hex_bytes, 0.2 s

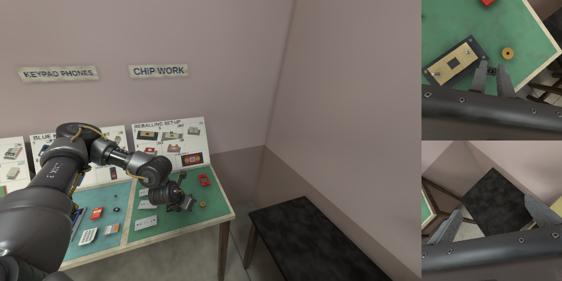R 555 317 131, 6 66 75, 96 16 -22, 110. L -87 558 432, 30 83 47, 85 -1 -53, 18. Base. Camera 609, 0 50 87, 100 0 0

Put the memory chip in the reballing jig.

80080080080080080000080C7A77E48E37F86C8D86800800800
